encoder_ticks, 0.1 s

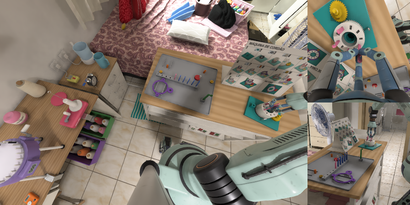R joints 46 42 80 8 53 -160, 406 -421 121, 2 1 -100, -34 94 0, 3, tips 0 -9 146, 8 4 146, -9 5 146. Torso joints 280. Base. Camera 26 225 704, 35 10 -93, 26 -96 0
2566,2527,2954,2143,2650,226,3,0,-9,146,8,4,146,-9,5,146,280,0,0,2048

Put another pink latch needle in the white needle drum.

2565,2539,2957,2144,2636,225,0,0,-7,145,2,3,143,-3,4,144,280,0,0,2048
